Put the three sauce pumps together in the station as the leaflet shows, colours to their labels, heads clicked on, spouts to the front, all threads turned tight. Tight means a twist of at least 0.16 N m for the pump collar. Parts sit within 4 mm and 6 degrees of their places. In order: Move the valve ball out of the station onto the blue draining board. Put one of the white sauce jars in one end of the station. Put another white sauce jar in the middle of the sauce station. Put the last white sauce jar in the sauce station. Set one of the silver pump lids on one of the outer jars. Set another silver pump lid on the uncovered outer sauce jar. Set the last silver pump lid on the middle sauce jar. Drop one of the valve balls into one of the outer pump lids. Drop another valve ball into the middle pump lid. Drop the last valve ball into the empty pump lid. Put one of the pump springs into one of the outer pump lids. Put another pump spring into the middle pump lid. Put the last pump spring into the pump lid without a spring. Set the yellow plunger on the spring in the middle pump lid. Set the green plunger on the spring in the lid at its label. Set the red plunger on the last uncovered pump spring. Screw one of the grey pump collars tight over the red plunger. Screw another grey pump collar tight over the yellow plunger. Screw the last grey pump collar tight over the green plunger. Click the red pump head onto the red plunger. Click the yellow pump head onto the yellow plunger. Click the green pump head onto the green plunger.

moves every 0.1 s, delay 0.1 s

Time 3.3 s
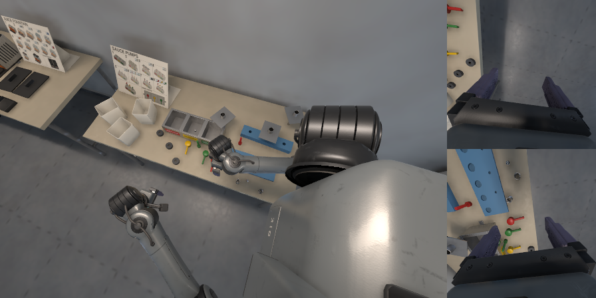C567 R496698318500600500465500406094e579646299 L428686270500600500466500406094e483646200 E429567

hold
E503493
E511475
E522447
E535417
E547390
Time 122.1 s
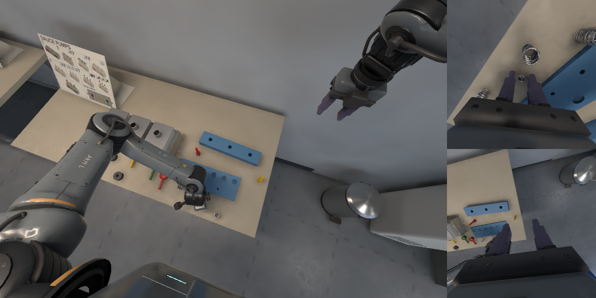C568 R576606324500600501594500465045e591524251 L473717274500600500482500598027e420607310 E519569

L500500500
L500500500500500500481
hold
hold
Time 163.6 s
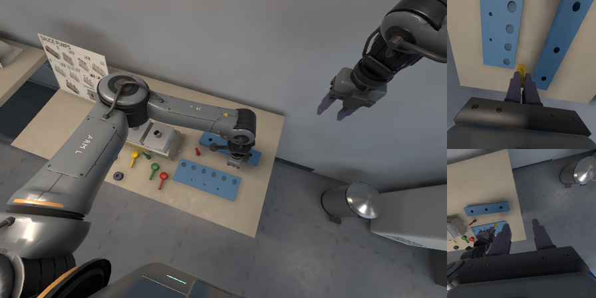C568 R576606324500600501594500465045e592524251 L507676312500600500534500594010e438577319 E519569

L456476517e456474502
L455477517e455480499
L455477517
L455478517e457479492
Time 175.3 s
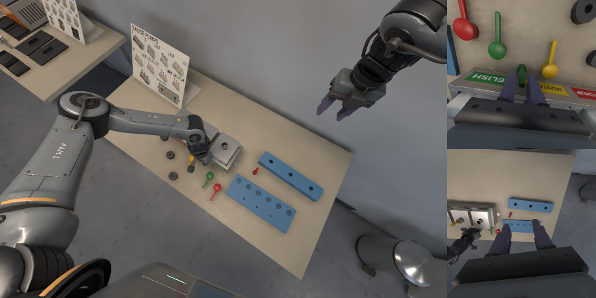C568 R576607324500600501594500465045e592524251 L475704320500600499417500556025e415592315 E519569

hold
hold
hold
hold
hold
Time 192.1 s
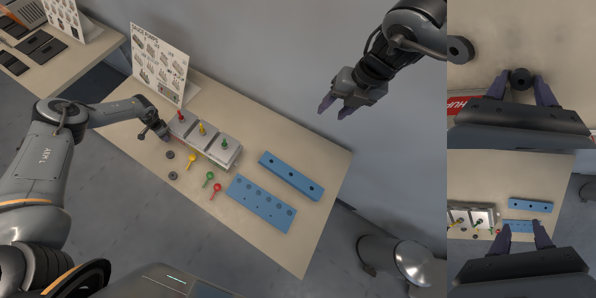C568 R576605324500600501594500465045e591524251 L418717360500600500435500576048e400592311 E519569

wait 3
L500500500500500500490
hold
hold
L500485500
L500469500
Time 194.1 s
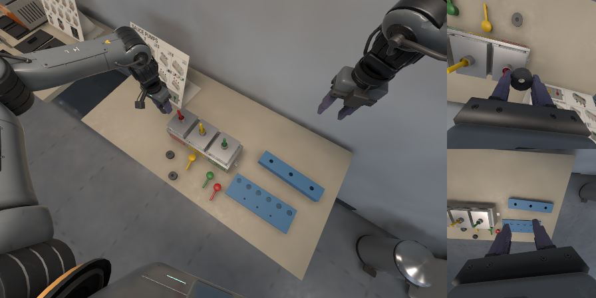C568 R576605324500600501594500465045e591524251 L441654366500600501412499547042e397560313 E519569

L530487508500487500500e526489509
L520496506500491500500e518496506
L510501503e509500503
L503501501500499499500
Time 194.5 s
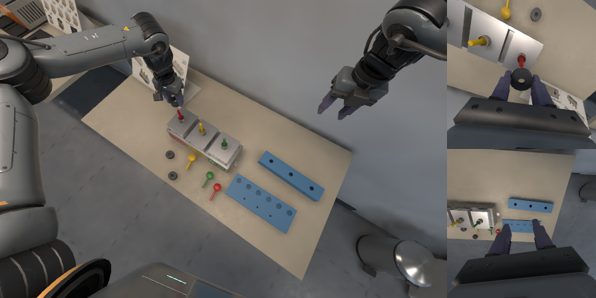C568 R576605324500600501594500465045e591524251 L451651369500600500406500533042e406558316 E519569

hold
L499500500
hold
hold
hold
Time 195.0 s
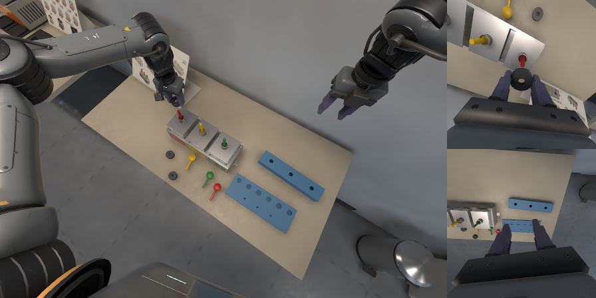C568 R576605324500600501594500465045e591524251 L451651369500600500406500533042e406558316 E519569

L498509495
L497518490500500501500
L497523492
L499521498
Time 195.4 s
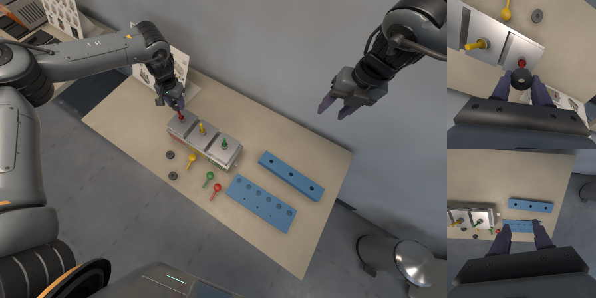C568 R576605324500600500594500465045e591524251 L450658366499600500406499533042e404561316 E519569

L500516500
L500512500
L499516501
L500521501
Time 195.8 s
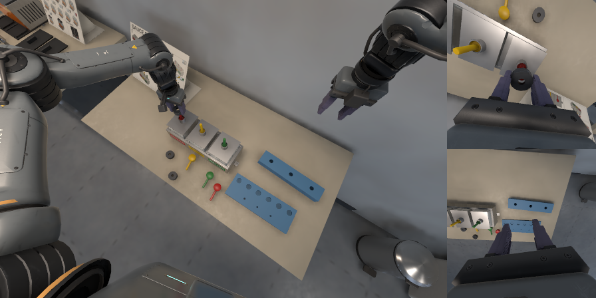C568 R576605324500600501594500465045e591524251 L450665366499600500406499533042e405565316 E519569

L501525501
L501526501e508511502
L500522500
L500515500
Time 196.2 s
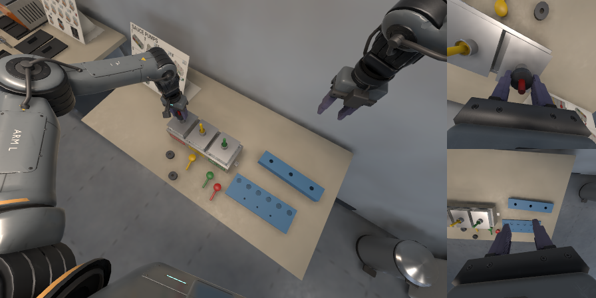C568 R576606324500600501594500465045e591524251 L450676366499600500406499533042e408570317 E519569

L499508500
hold
hold
L499503500500523500500
L500504500500546500500
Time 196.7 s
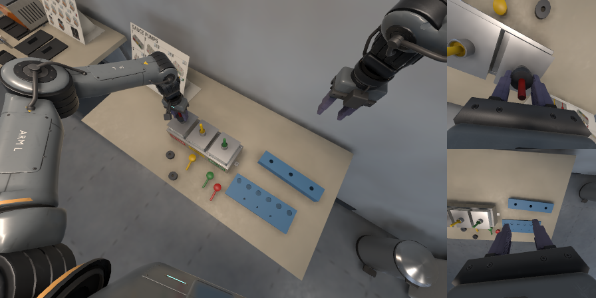C568 R576606324500600501594500465045e591524251 L450677366500600500407500538042e409571317 E519569

L499504500500554500500
L499504500500555500500e503496502
L499504500500556501500e502501501
L499504500500556501500e501504500
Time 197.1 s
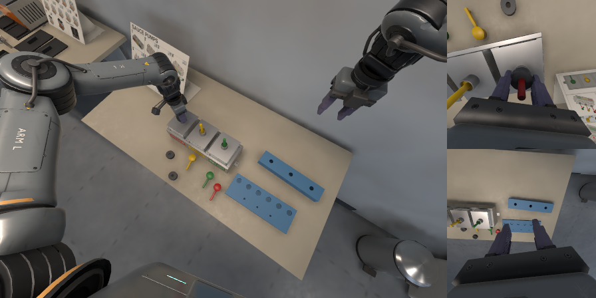C568 R576606324500600501594500465045e591524251 L450677366500600500464500593042e410568318 E519569

L499504500500555500500e500503501
L499504501500555500500e501501501
L498504501500556500500e500502501
L499503501500556500500e500503501
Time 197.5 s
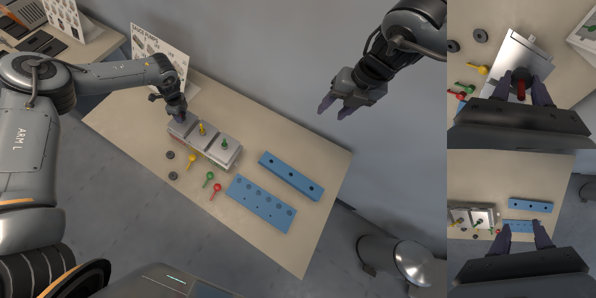C568 R576605324500600500594500465045e591524251 L450677366500600500545500589042e410568318 E519569

L499504502500555501500e501503500
Re499499499 L499504502501555500500e501502500
L499503502501556500500e501500501
Re503496501 L500504502500556500500e503501501
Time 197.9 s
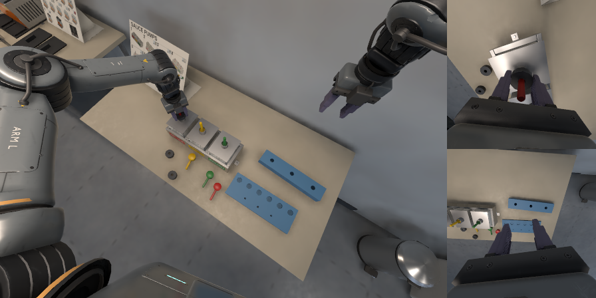C568 R575604324500600501594500465045e591522251 L450676366500600500596500526042e410567318 E519569

L501503502500555500500e501504501
L501503502501555500500
L501503502501555500500e500502501
L501503502500555500500e501504500
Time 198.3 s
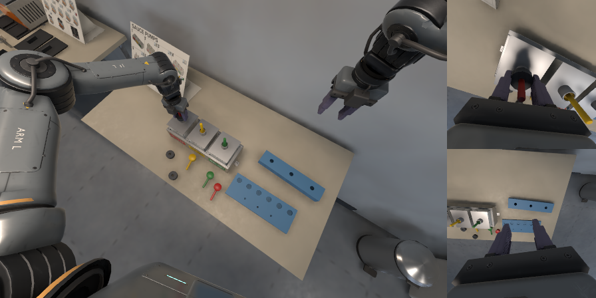C568 R575605324500600501593500465045e591523251 L450677366499600500584500446042e410568318 E519569

L502503501500555500500e502502501
L502503501500556500500e501504501
L502503501500556500500
L502503501500555500500e502501502
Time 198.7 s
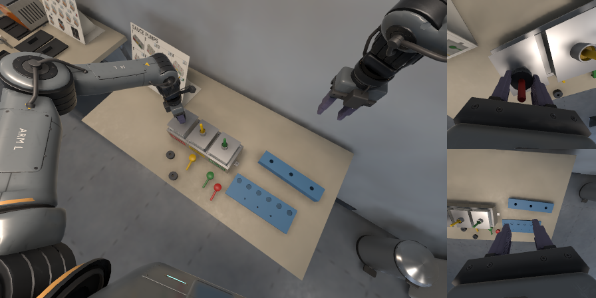C568 R575606324500600501594500465045e591524251 L449677366499600500516500401042e410568318 E519569

L502503500500556500500
L502503500500552500500
L502503500500532500500
L502503500500511500500
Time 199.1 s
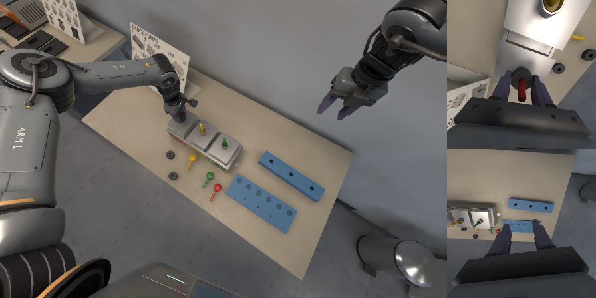C568 R575606324500600501594500465045e591524251 L449677366499600501443500418042e411566318 E519569

hold
hold
L502503500499500500510
L502503500500500500509
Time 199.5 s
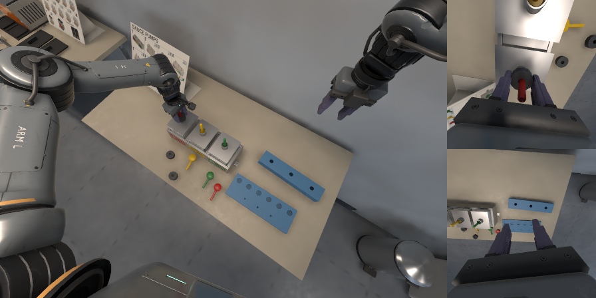C568 R575606324500600501594500465045e591524251 L450677366500600500440500420042e411566318 E519569

hold
hold
L500500500499488500500
L499499500500465500500
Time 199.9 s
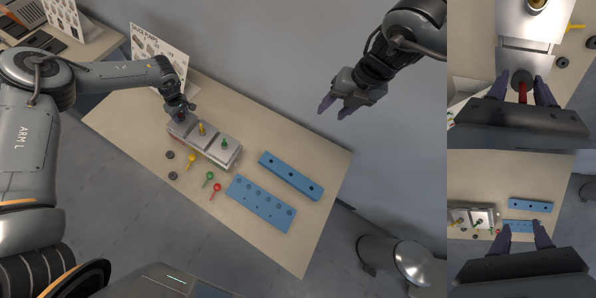C568 R576606324500600501594500465045e591524251 L450678366500600500442500419051e411567318 E519569

L499500500500450500500
L500500499500446500500
L501500500500446500500
L500500500500445500500
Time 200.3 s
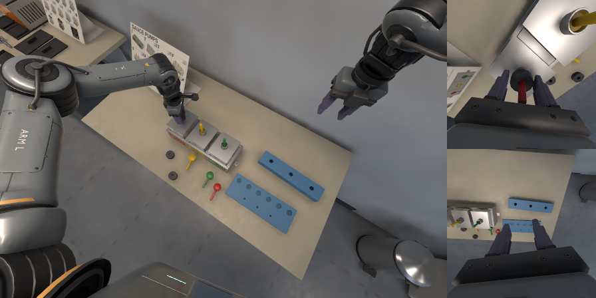C568 R576606324500600501594500465045e591524251 L450678366499600500512500401051e409572317 E519569

L499500500500445500500
L500500500500446500500
L500500500501446500500
L500500500501445500500e497507499
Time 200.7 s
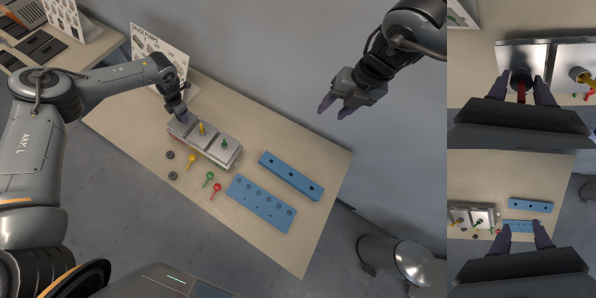C568 R576606324500600501594500465045e591524251 L450678367500600500581500442051e407577316 E519569

L500501499500445500500
L501500500500445500500
L500500500500446500500
L500500500500446500500
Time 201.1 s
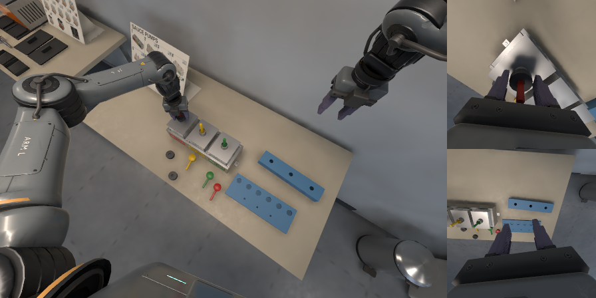C568 R576605324500600501594500465045e591524251 L450678366500600500598500522051e406581316 E519569

L500501500500445500500
L500501500500445500500
L500500500501445500500
L500500500501446500500e499505499
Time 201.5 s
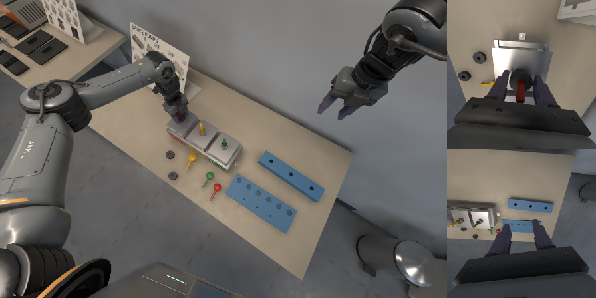C568 R576605324500600501594500465045e591524251 L450678366500600500549500587051e405585314 E519569

L500500500500446500500
L500500500500445500500e501501500
L500500499500445500500
L500500500500445500500e500498500
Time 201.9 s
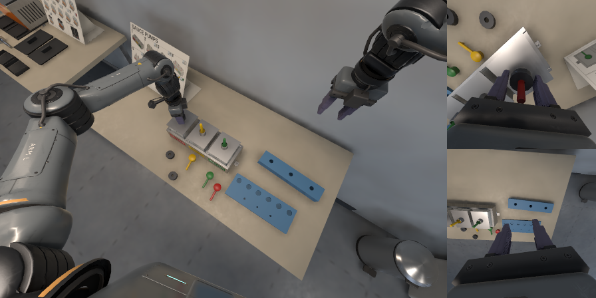C568 R576606324500600501594500465045e591524251 L450678366499600500468499595051e405587314 E519569

L500501500500445499500
L501499501500446499500e500500500
L500500499500458500500e500497501
L500500500500480500500
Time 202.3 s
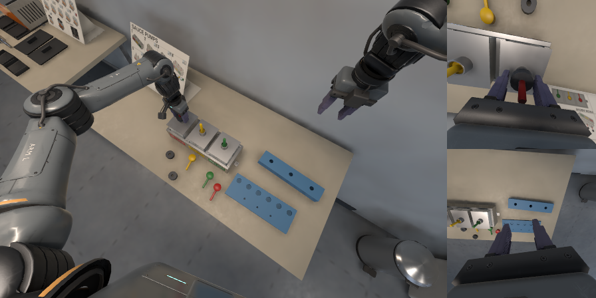C568 R576605324500600501594500465045e591524251 L450678366500600500409500542051e405586314 E519569

L499500500500495500500
hold
L500500500500500500486
hold
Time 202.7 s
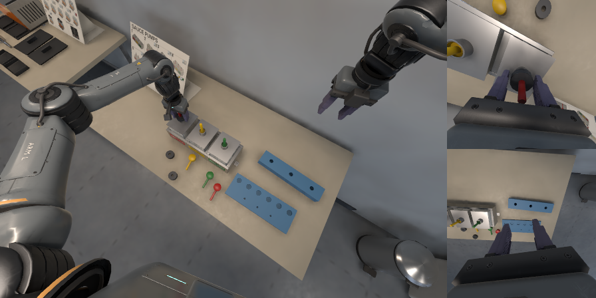C568 R576605324500600501594500465045e591523251 L450678366500600500406500533051e405585314 E519569

hold
hold
hold
hold
L500500500500512500500
